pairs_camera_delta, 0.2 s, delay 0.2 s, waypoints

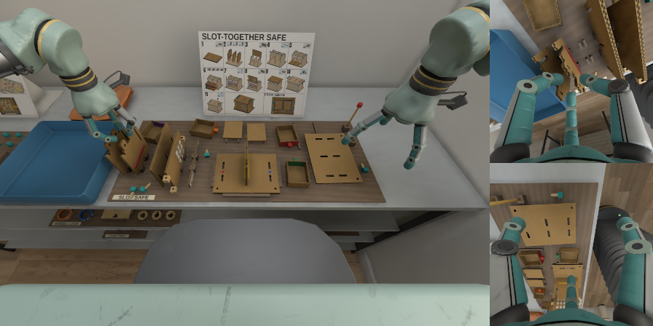R 335 -56 480, 0 58 82, -51 70 -50, 142, tips 0 -82 147, 71 41 147, -71 41 147. L -354 -88 547, 0 57 82, 100 1 -1, 30, tips 0 23 146, 20 -12 146, -20 -12 147. Base. Head 0 54. Camera 558, 0 -58 -82

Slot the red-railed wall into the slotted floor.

R: position x=+0 y=+0 z=+0 | L: position x=+1 y=+6 z=+8 grip=+1 thumb thumb_x=+0 thumb_y=+0 thumb_z=+0 index index_x=+0 index_y=+0 index_z=+0 middle middle_x=+0 middle_y=+0 middle_z=+0 | base forward=+0 left=+1 turn_left=+0.0 | head pan=-0.4 tilt=-0.1
